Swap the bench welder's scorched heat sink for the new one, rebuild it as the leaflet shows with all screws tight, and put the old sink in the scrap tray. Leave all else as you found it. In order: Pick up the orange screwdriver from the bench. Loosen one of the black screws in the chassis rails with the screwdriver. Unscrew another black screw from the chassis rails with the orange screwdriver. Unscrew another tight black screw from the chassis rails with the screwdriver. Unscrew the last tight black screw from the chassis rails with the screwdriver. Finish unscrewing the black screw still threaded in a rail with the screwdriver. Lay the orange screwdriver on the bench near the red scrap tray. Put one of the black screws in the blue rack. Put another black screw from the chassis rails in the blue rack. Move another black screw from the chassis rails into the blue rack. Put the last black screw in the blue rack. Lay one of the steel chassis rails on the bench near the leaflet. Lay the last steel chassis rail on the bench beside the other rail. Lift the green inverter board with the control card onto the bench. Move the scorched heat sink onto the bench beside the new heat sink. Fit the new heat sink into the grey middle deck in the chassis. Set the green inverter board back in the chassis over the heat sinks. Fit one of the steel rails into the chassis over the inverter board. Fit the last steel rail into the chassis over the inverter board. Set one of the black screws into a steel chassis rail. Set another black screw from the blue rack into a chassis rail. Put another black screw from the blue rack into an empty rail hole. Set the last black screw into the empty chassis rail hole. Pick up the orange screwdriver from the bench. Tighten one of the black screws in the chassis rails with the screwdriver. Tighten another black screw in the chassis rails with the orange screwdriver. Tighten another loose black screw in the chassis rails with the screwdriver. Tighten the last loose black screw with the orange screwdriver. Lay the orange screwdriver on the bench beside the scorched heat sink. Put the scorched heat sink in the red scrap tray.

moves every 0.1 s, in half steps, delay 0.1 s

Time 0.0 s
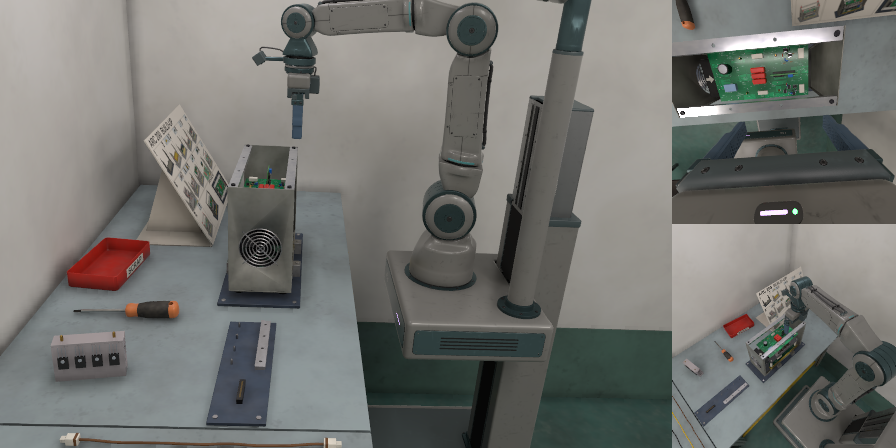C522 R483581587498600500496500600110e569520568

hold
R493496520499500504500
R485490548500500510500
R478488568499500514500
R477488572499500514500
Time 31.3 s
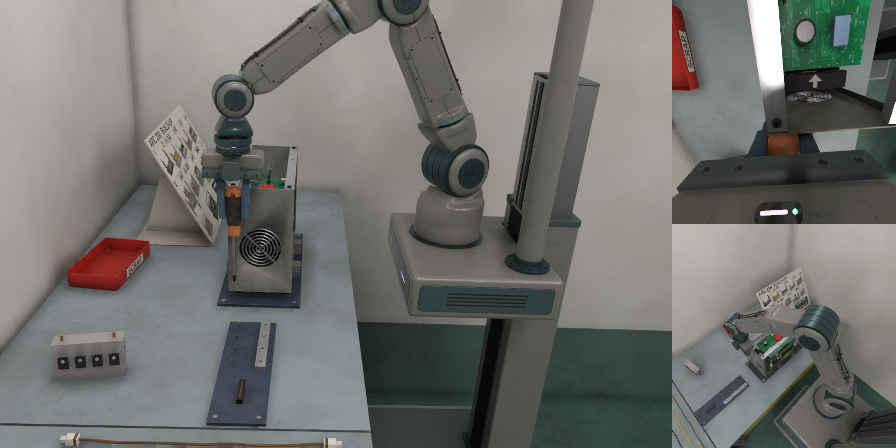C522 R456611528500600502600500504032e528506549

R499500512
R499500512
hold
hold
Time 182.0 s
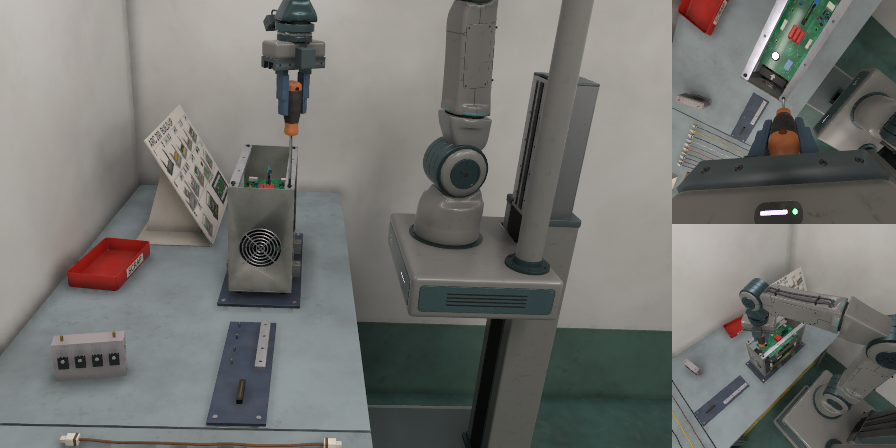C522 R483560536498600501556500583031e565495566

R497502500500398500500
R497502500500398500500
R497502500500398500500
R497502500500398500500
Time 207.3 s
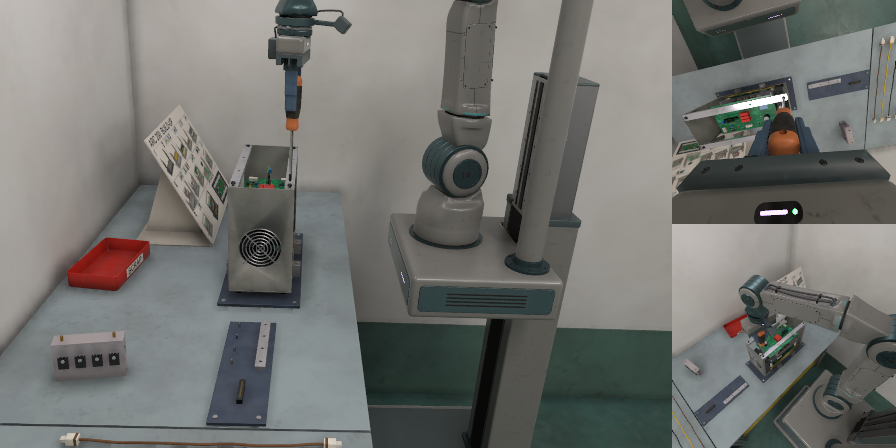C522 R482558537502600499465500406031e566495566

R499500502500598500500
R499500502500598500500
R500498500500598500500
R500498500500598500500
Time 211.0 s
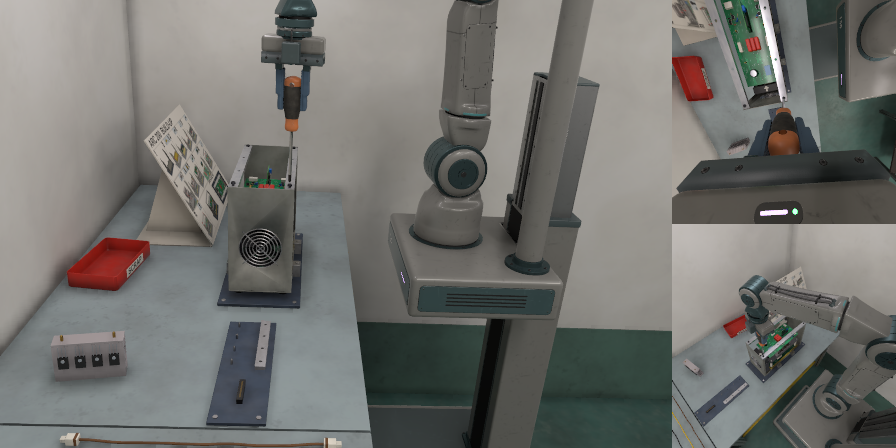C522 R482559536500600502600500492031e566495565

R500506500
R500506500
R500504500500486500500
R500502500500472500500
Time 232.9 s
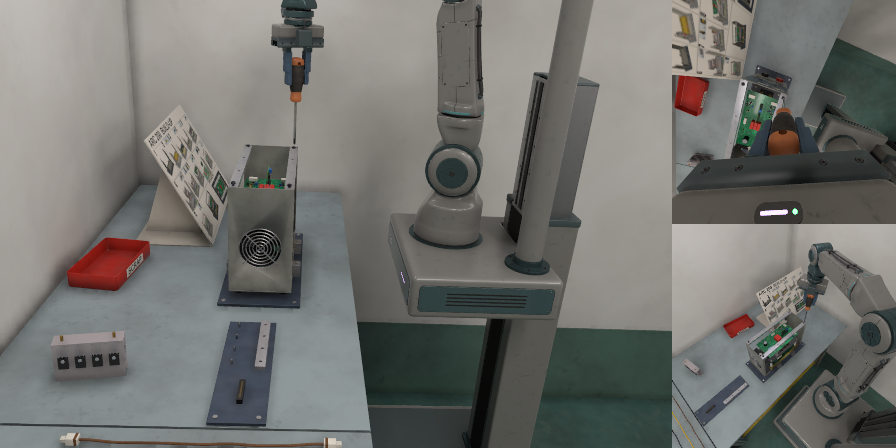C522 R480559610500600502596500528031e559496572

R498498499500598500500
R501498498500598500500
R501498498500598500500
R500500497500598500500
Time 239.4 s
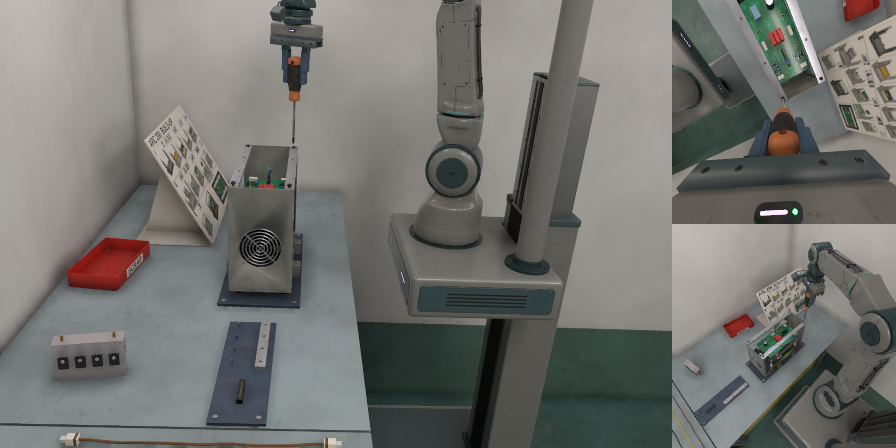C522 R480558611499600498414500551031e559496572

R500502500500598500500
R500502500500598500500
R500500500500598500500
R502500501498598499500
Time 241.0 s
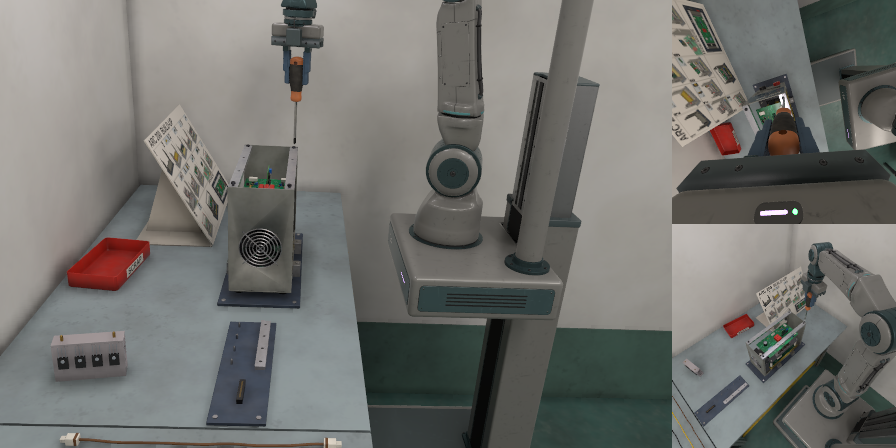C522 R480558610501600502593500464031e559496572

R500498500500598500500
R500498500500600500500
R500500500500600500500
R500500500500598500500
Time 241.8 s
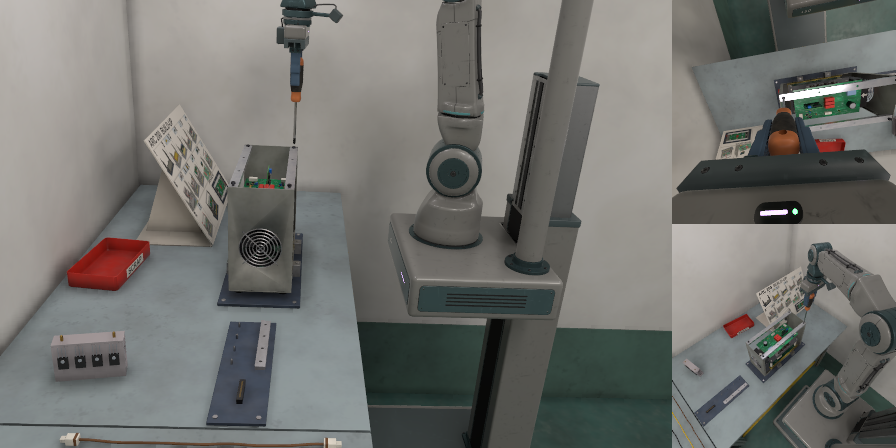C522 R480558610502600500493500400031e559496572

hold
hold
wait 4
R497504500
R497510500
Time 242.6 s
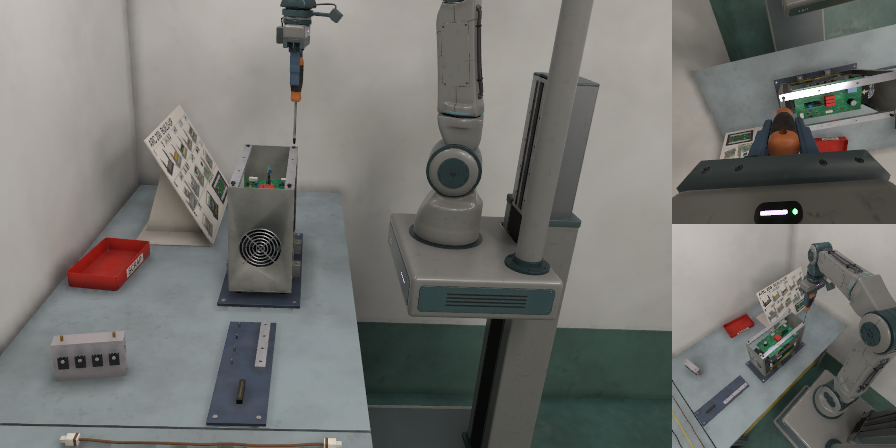C522 R479559610502600500492500400031e559496572

R498510499
R500506500
R502506501
R499506502500498500500
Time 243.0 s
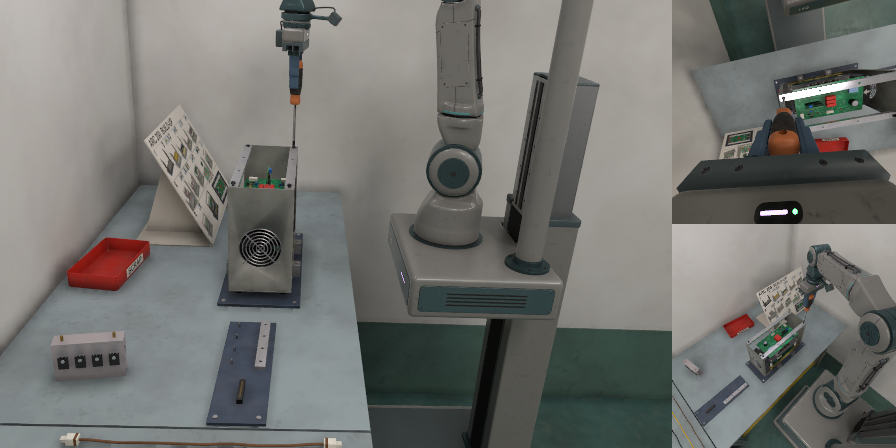C522 R479560610502600500493500400031e558496572

R499506502499486502500
R498504499499472502500
R498504499500464500500
R498506499500458500500
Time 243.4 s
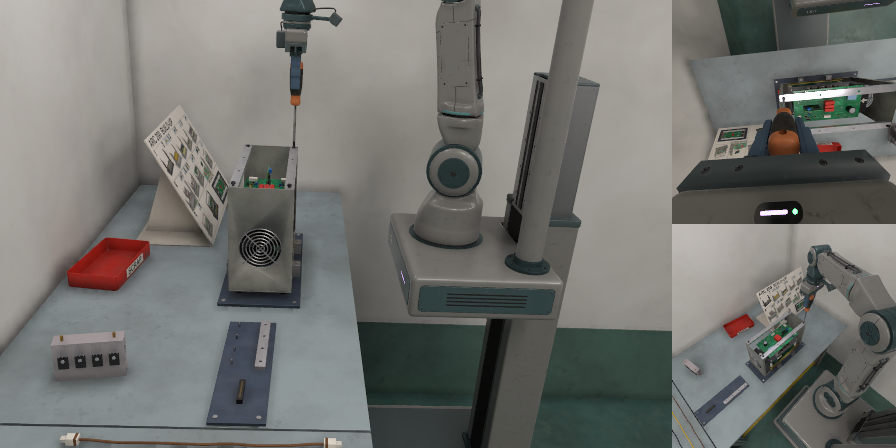C522 R479560610503600500510500400031e558496572

R500506500499436502500
R502504501499412502500
R500506500500400500500
R500504500500398500500
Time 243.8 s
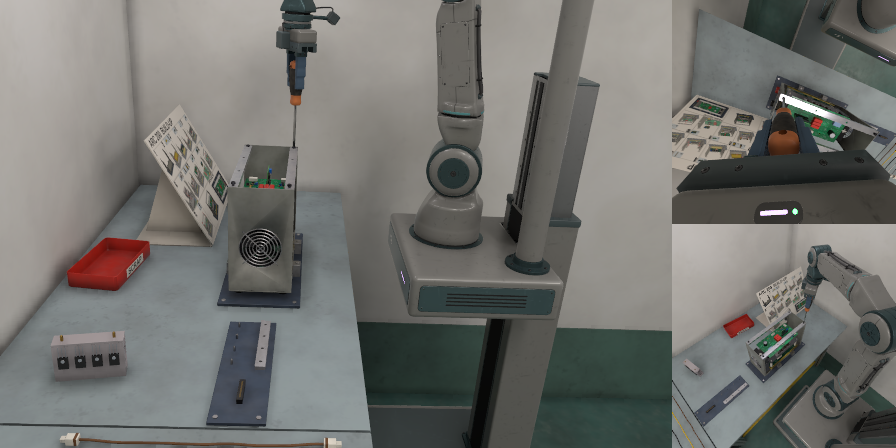C522 R479560610502600502571500429031e559496572

R502504501500398500500
R502504501500398500500
R502504501500398500500
R500504500500398500500
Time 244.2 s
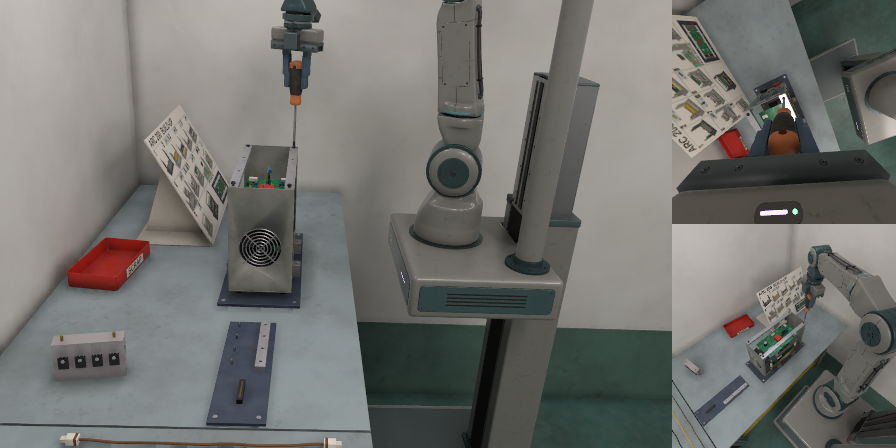C522 R480560610500600502600500498031e559496572

R500504500500398500500
R500504500500398500500
R499504502500398500500
R499504502500398500500
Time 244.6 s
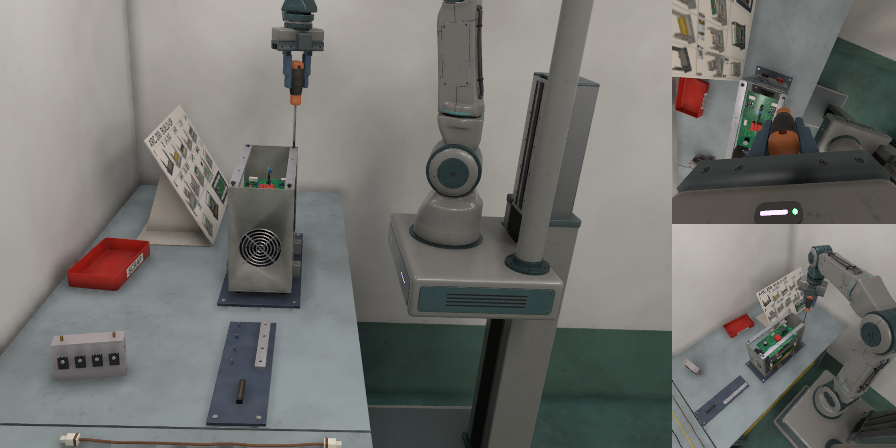C522 R480560610498600501580500560031e559496572

R497504500501398498500
R498504499501398498500
R499504502500398500500
R500504503500398500500
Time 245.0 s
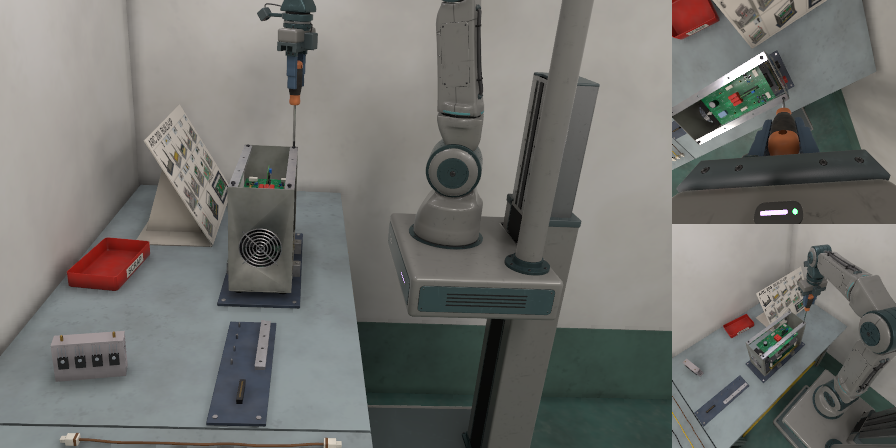C522 R480560610498600500517500599031e559496572

R499504502500398500500
R499504502500398500500
R499504502500398500500
R498504499502400501500
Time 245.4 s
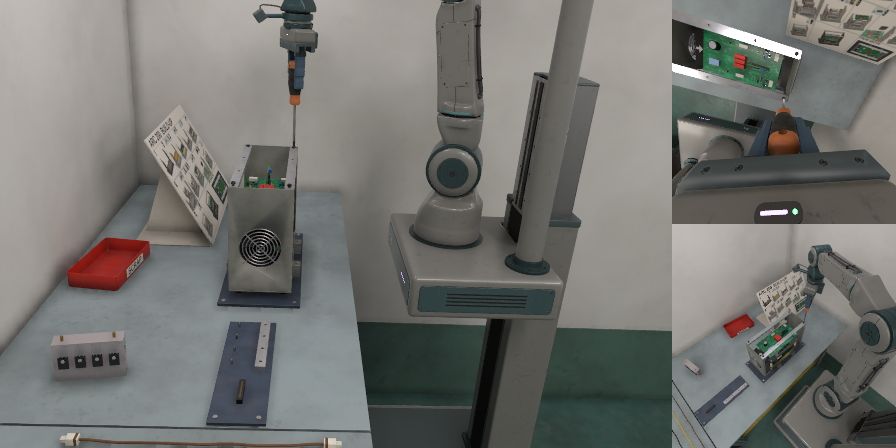C522 R480560611498600498444501583031e559496572

R498504499502400501500
R498504499500398500500
R498504499500398500500
R498504499500404500500
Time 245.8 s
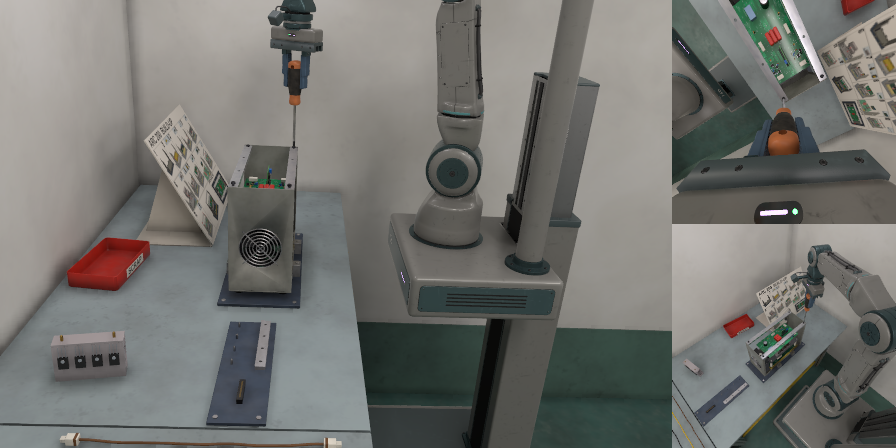C522 R480560611500600498403500522031e559496572

R500504500500440500500
R500504500499478502500
hold
hold
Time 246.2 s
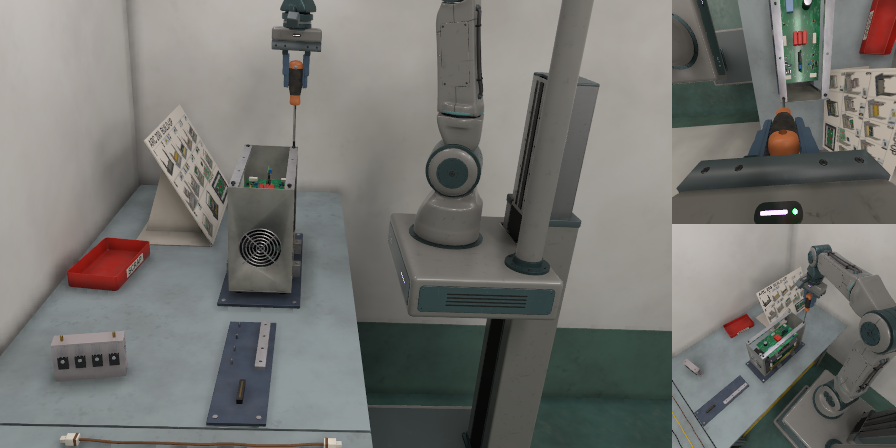C522 R480560611500600498400500496031e559496572

R498498499
R498492499500500500500
R500486497
R501486498500506500500
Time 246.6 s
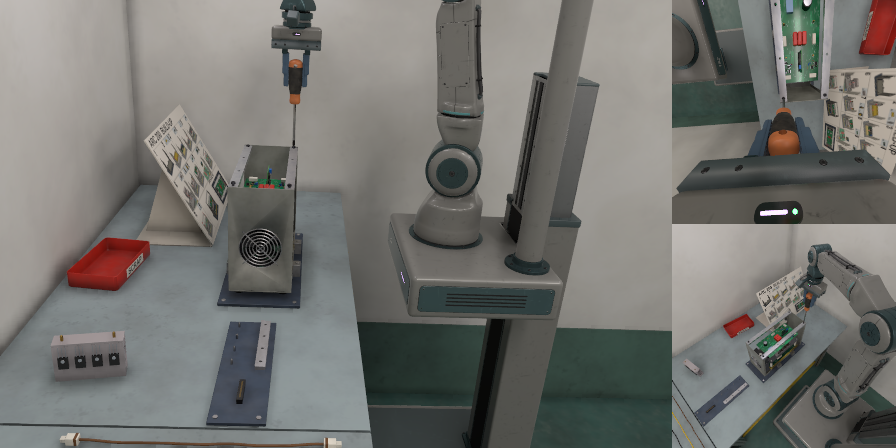C522 R480559610500600498400500496031e559496572

R500490500500542500500
R499496502500578500500
R499500502500594500500
R499500502500598500500
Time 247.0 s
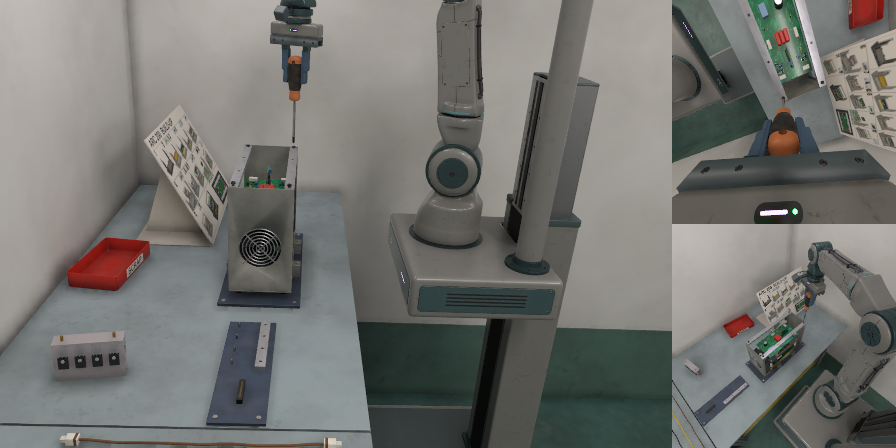C522 R480558610499600498410500543031e559496572

R500500503500598500500
R502500501500598500500
R502500501500598500500
R502500501500598500500
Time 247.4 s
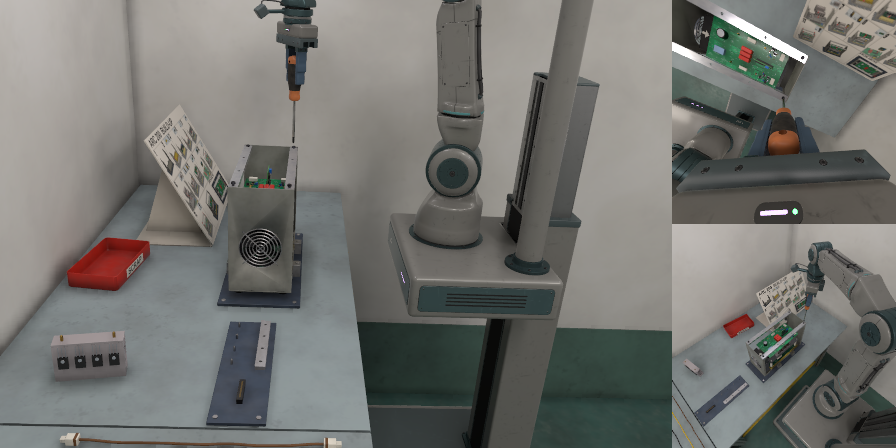C522 R480558610498600500462499593031e559496572

R500500500498598499500
R500500500498598499500
R500500500500598500500
R503500500502598501500
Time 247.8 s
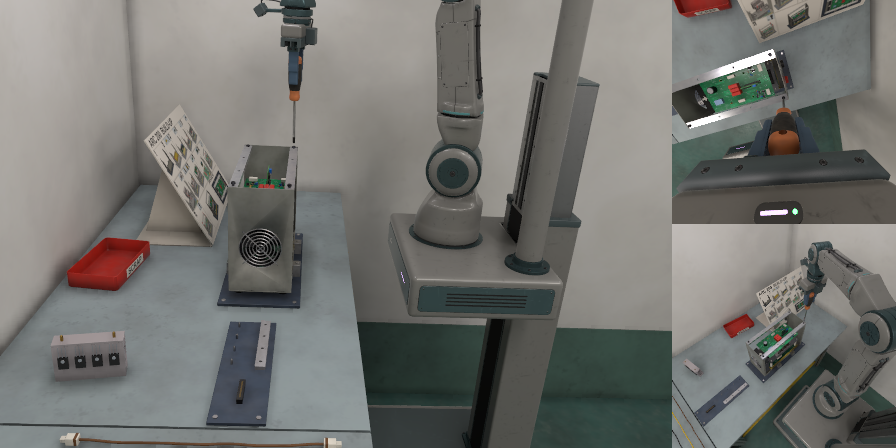C522 R480558610499600501535500594031e559496572

R503500500500598500500
R501500498500600500500
R498500499500600500500
R501500498500598500500
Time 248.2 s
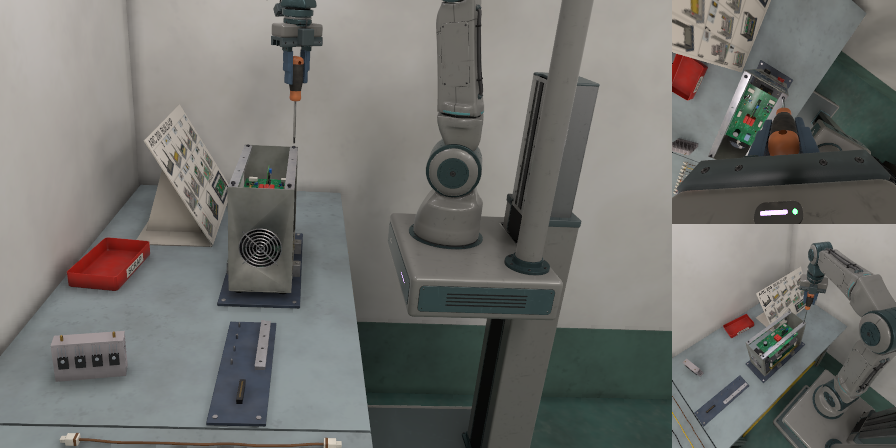C522 R480558610500600502589500545031e559496572

R501500498500598500500
R501500498500598500500
R501500498500598500500
R500500500502598501500
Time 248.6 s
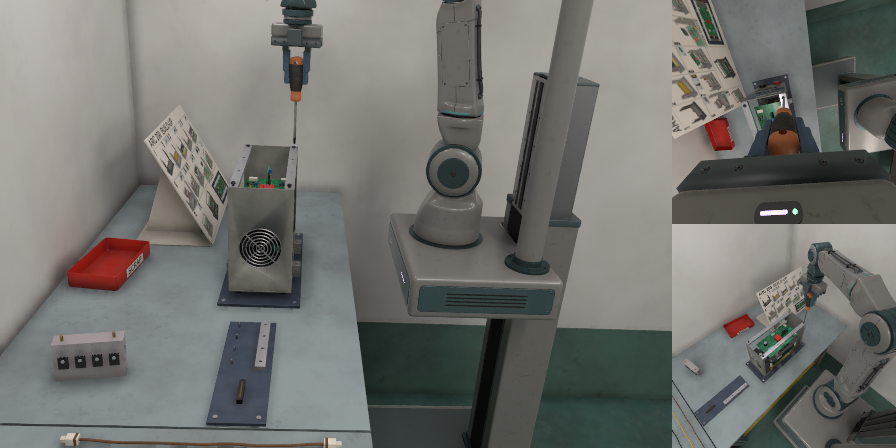C522 R480558610501600502596499473031e559496572

R498498499502598501500
R498498499500598500500
R500498500499598502500
R500500500500600500500
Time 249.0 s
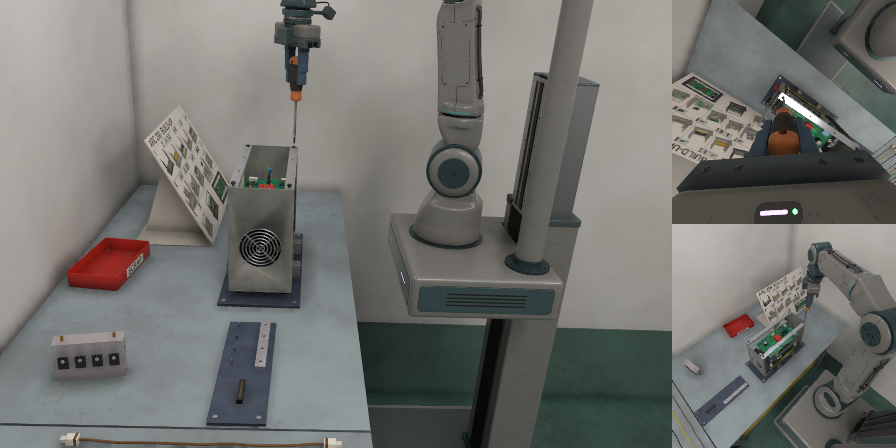C522 R479558610502600501553500415031e559496572

R500498500500600500500
R497498500500592500500
R497500500500556500500
R500500500500520500500
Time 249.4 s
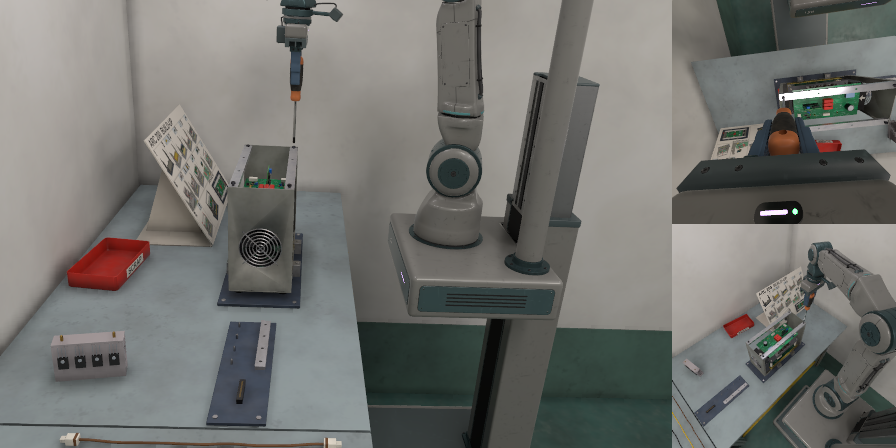C522 R479558610502600500493500400031e559496572

hold
hold
hold
hold
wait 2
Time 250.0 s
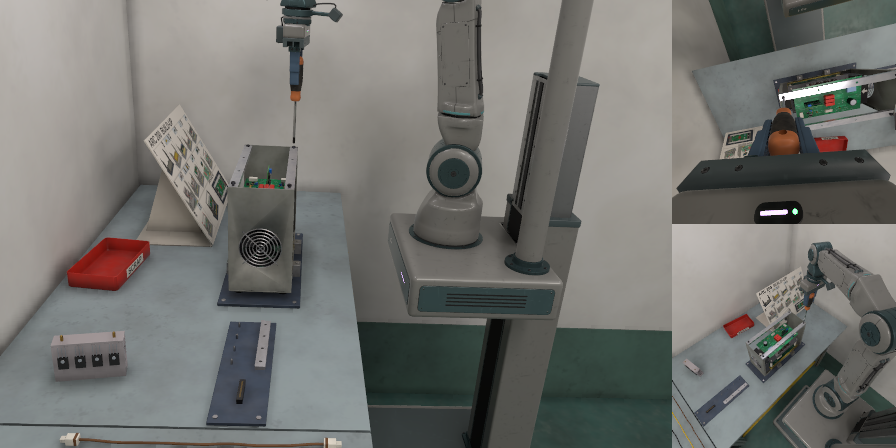C522 R479558610502600500492500400031e559496572

hold
R500504500
R500506500
R500508500
R502510501
R502510501
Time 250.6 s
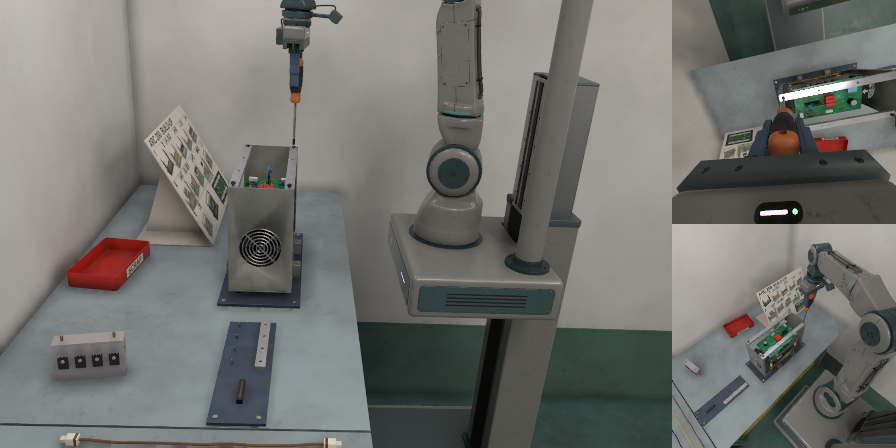C522 R479560610502600500492500400031e559496572

R500506500500498500500
R500506500500486500500
R498504499500470500500
R500504500500464500500
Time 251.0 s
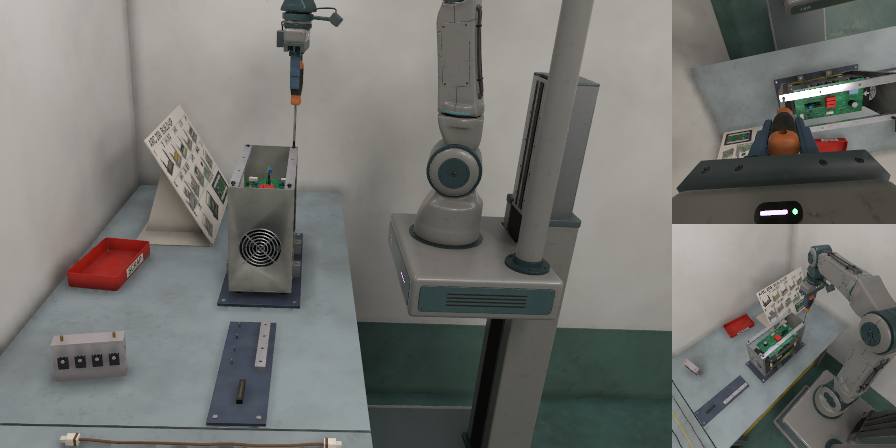C522 R480560610502600500500500400031e559496572

R500502500500458500500
R500502500500436500500
R500502500500412500500
R500504500500402500500
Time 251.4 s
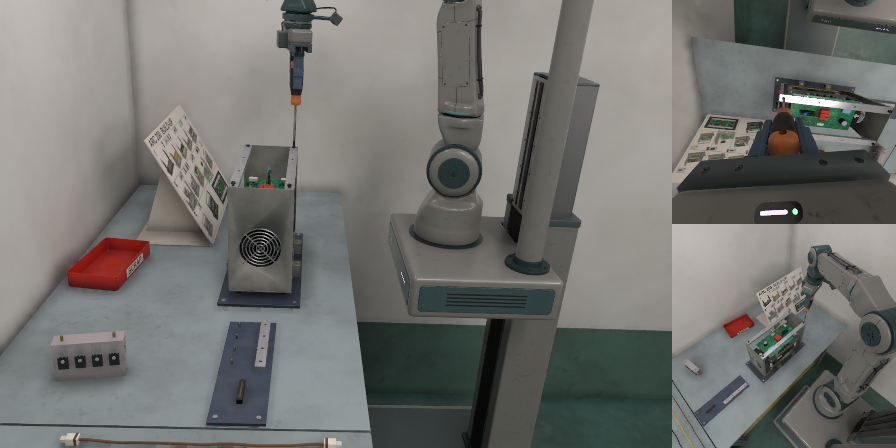C522 R480560610502600501549500413031e559496572

R499504502500400500500
R499504502500398500500
R499504502500398500500
R499504502500398500500
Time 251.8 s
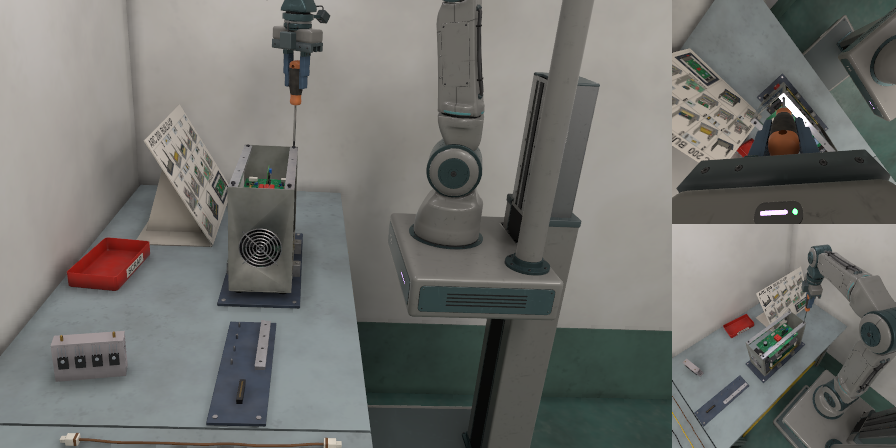C522 R480560610501600502592500461031e559496572

R499502502500398500500
R499502502500398500500
R500502503500398500500
R500502503500400500500
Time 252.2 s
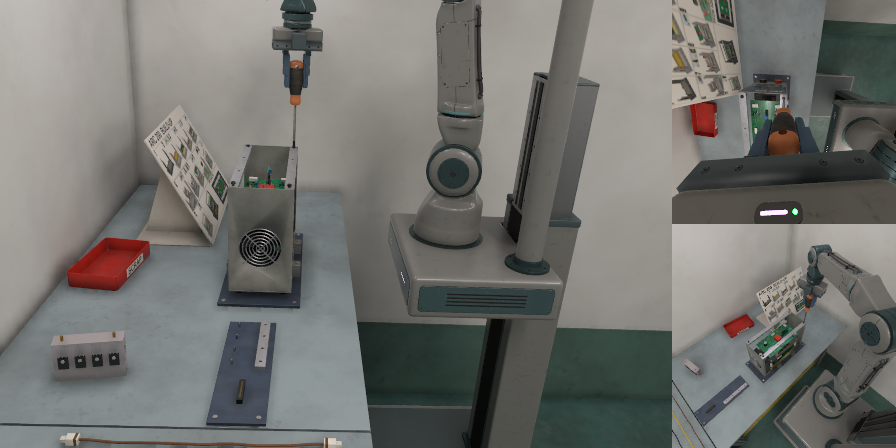C522 R480560610499600502594500535031e559496572

R499504502500400500500
R499504502502398501500
R499502502502398501500
R498502503500400500500
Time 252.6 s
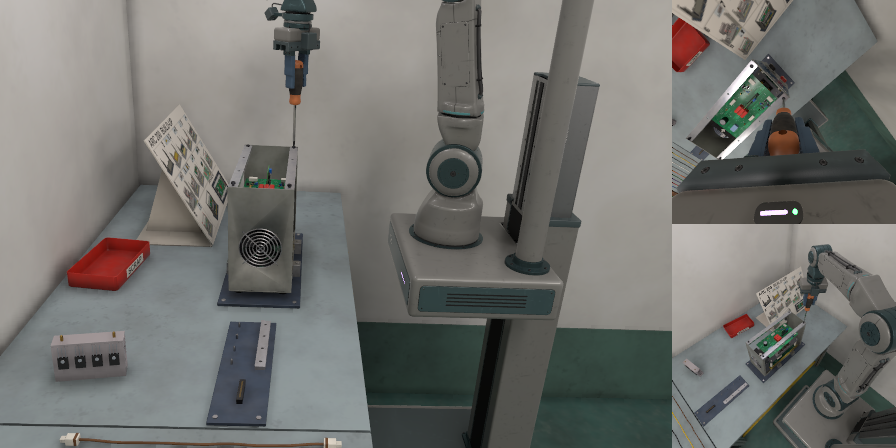C522 R480560610498600501544500590031e559496572

R496504502500400500500
R497504500502398501500
R498504499502398501500
R498504499502400501500
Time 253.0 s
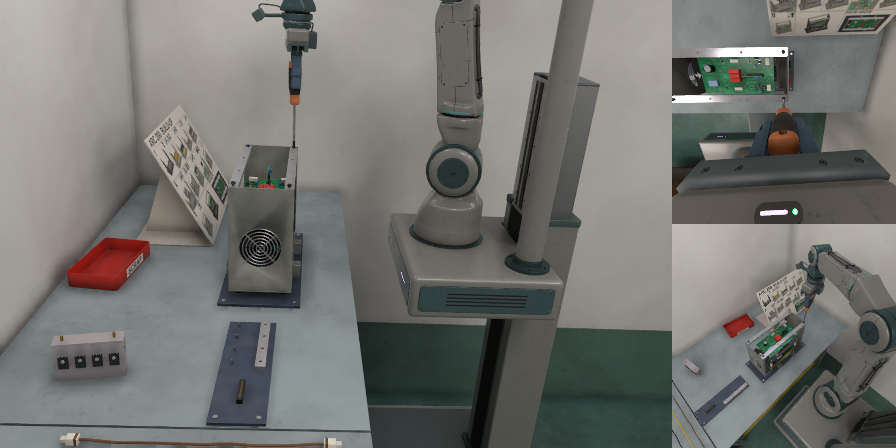C522 R480560611498600499470501595031e558496572

R497504500502400501500
R500504500502398501500
R500504500500398500500
R500504500500400500500
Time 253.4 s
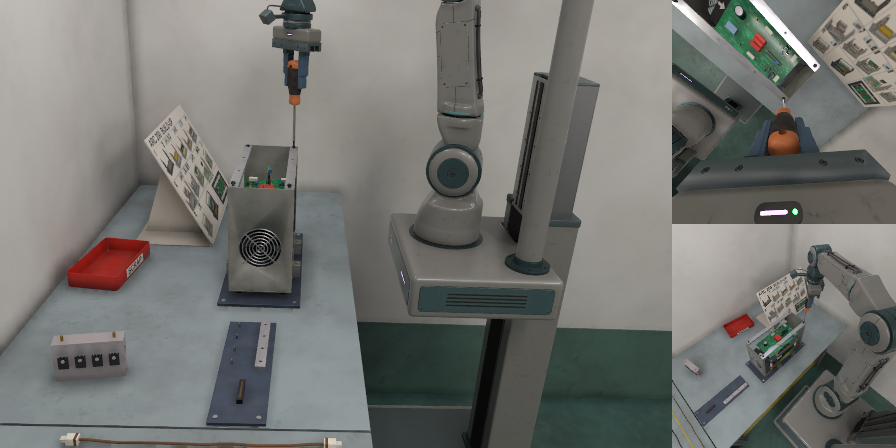C522 R480560611499600498412500548031e559496572

R498504499500406500500
R500504500500440500500
hold
hold
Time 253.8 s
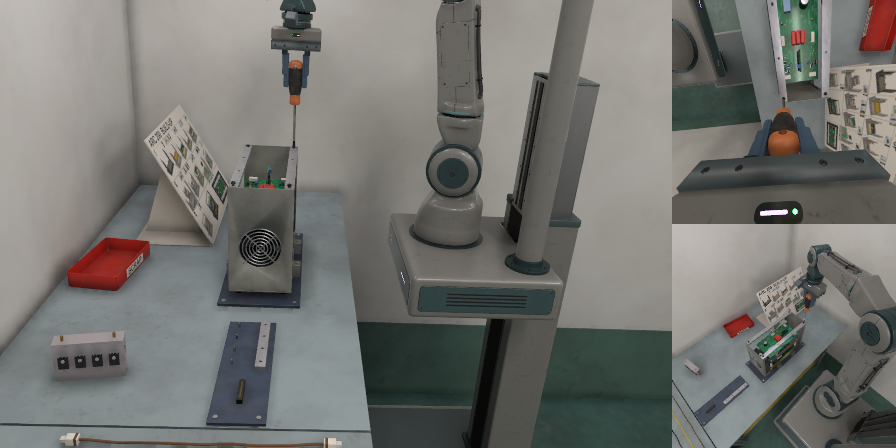C522 R480560611500600498400500496031e559496572

hold
R500498500
R500492500
R498486499
R498486499500506500500
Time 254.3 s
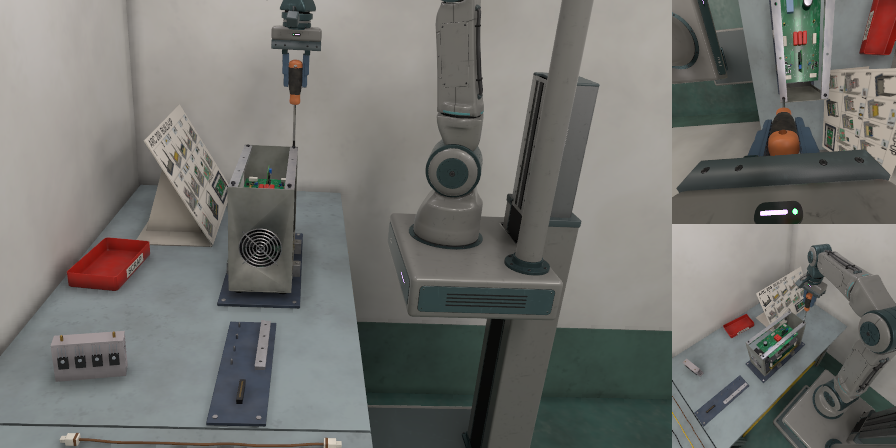C522 R480559611500600498400500496031e559496572

R499492502500542500500
R500498503500578500500
R502502501500594500500
R500502500500598500500
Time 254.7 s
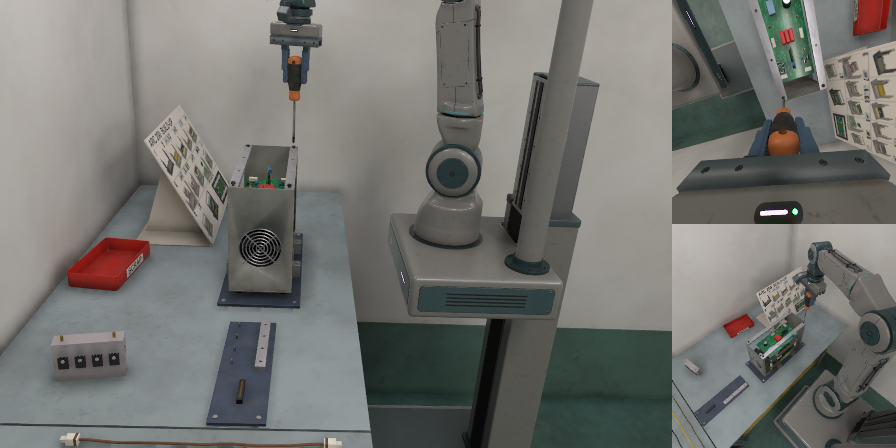C522 R480558611499600498406500534031e559496572

R500500500500598500500
R501500498500598500500
R501500498500598500500
R502498501500598500500
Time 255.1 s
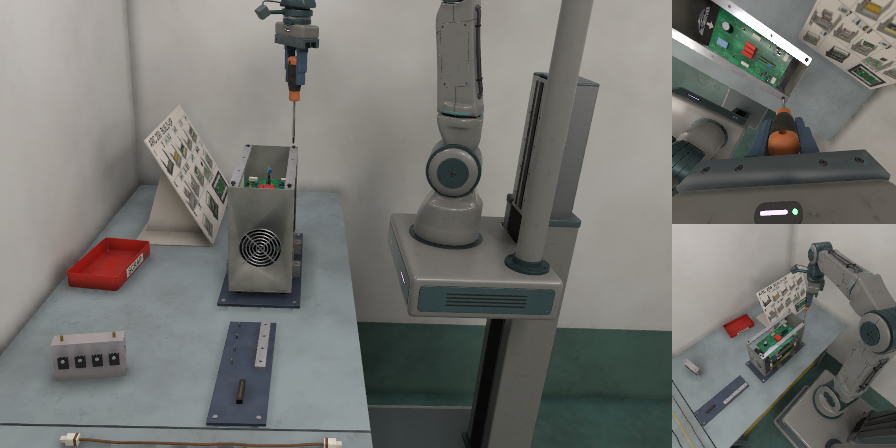C522 R480558610498600499454500589031e559496572

R502498501500598500500
R502498501500598500500
R503498500500598500500
R501500498500600500500
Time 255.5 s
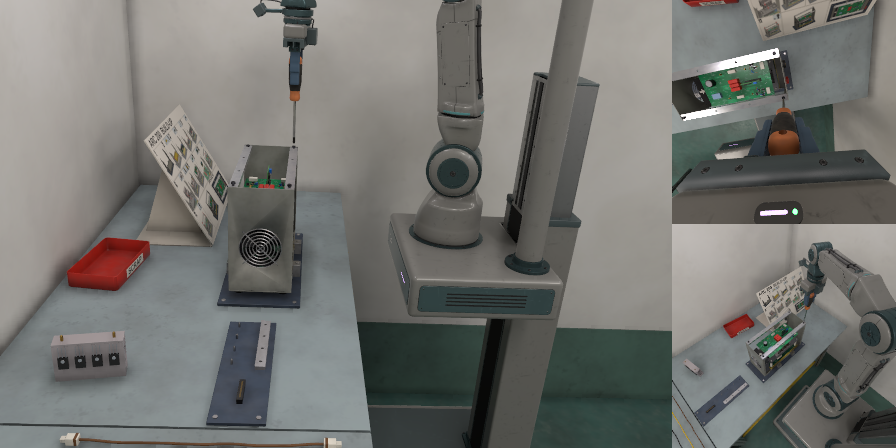C522 R480558610498600501526500597031e559496572

R500500500500600500500
R500498500500598500500
R500498500500598500500
R500500500500598500500
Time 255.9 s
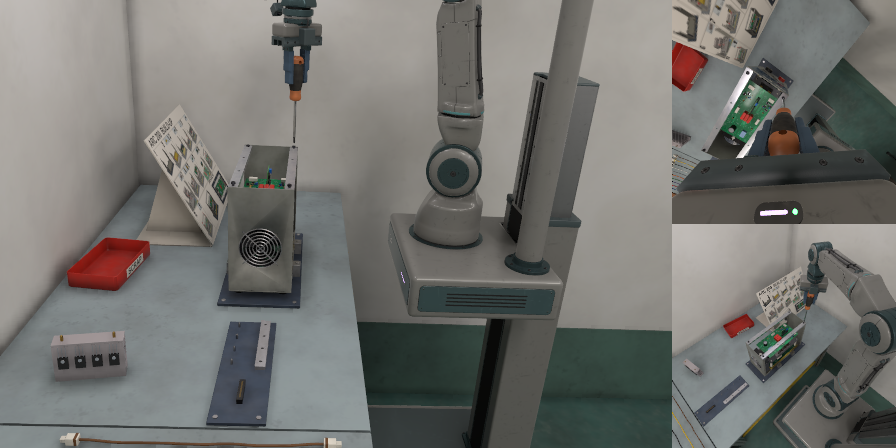C522 R480558610499600502585500553031e559496572

R500500500500598500500
R500500500500598500500
R500500497500598500500
R500500497500598500500
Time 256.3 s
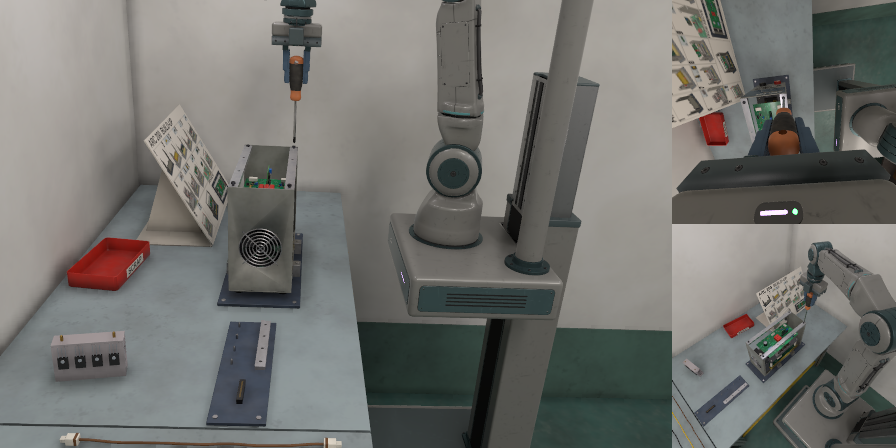C522 R480558610501600502598499482031e559496572

R500500500502600501500
R500500500502600501500
R500498500500598500500
R500498500500598500500
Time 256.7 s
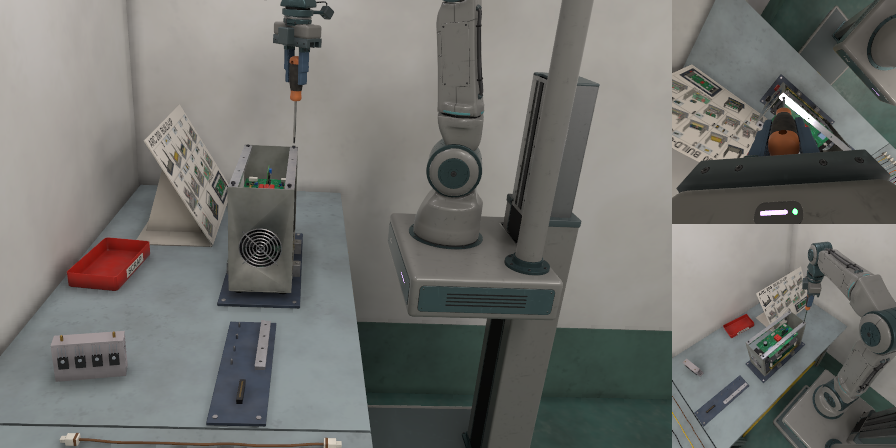C522 R480558610502600501552500415031e559496572

R500500500500598500500
R498500499500592500500
R498500499500558500500
hold
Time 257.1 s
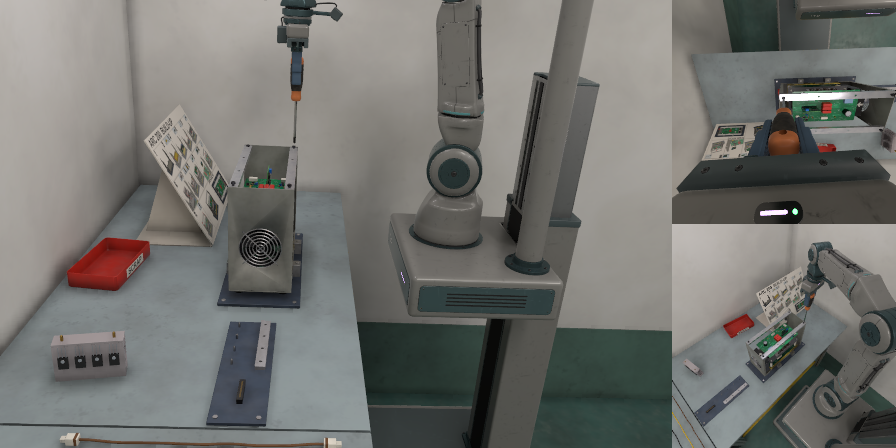C522 R479558610502600500496500400031e559496572

hold
hold
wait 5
R499502502
R499506502
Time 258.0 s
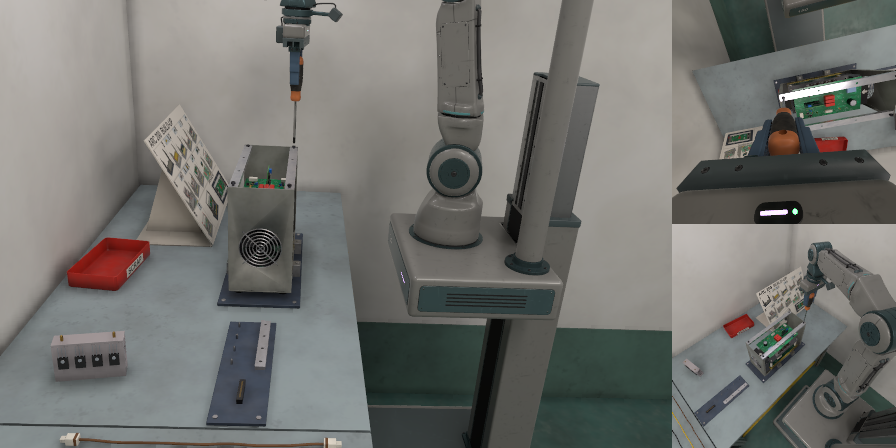C522 R479558610502600500493500400031e559496572

R500510500
R501508498
R501506498
R500506500500498500500
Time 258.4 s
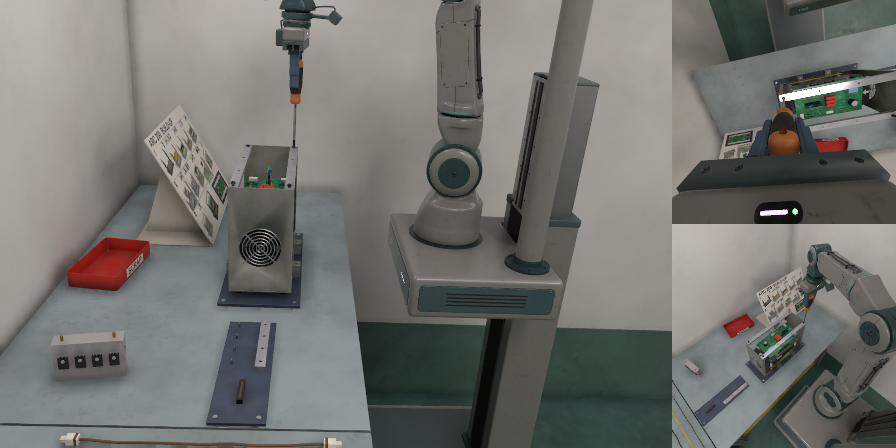C522 R479560610502600500493500400031e559496572

R498506499500486500500
R498504499500472500500
R500504500500464500500
R500504500499458502500
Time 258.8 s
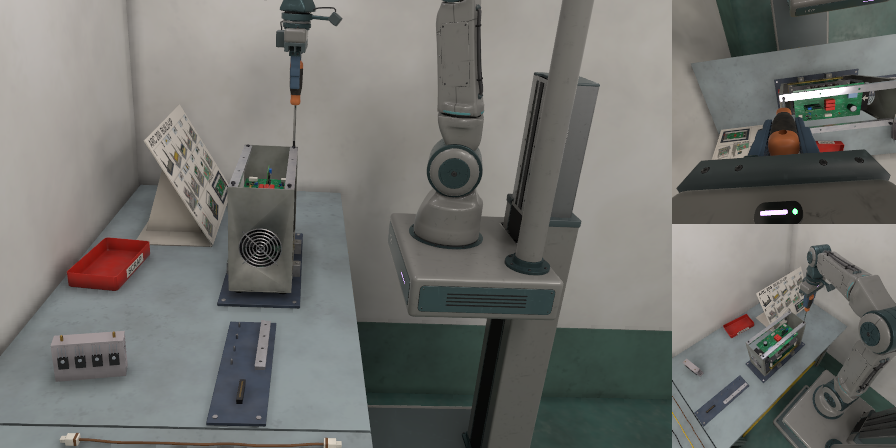C522 R479560610502600501507501400031e559496572

R503504500499436502500
R501502498500412500500
R500502500498400499500
R500502500498398499500
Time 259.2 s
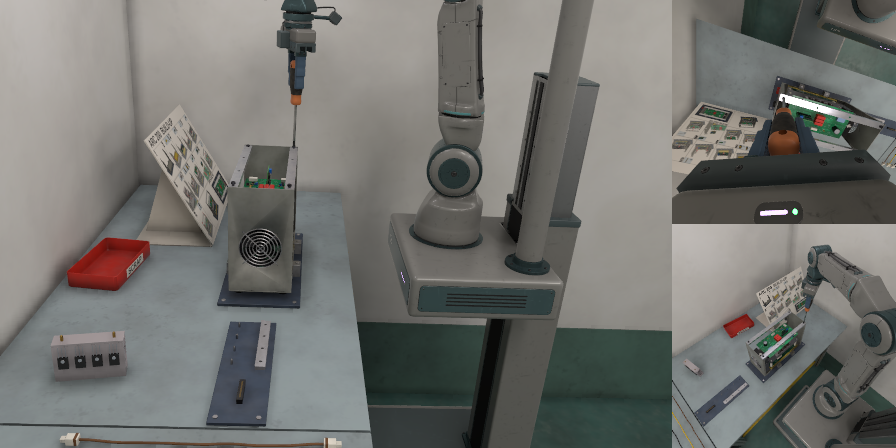C522 R480560610501600502557501418031e559496572

R500502500498400499500
R500502500500400500500
R499502502500400500500
R499502502500400500500
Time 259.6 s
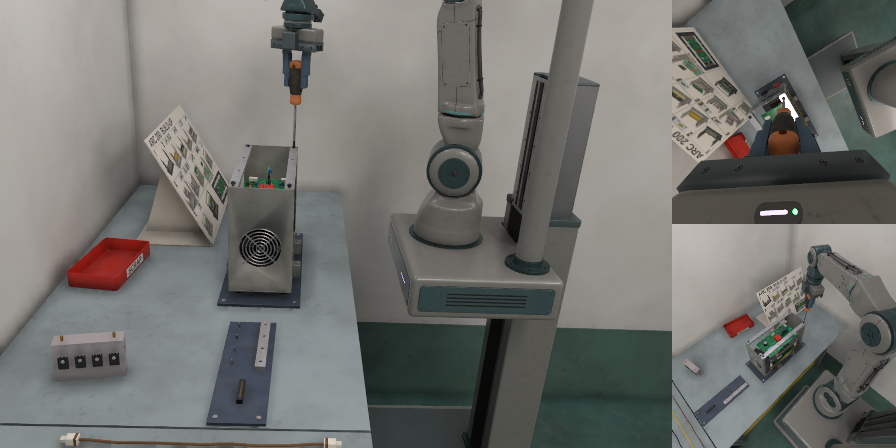C522 R480560610500600502598500479031e559496572

R499500502500398500500
R499500502500398500500
R499502502500400500500
R499502502500400500500
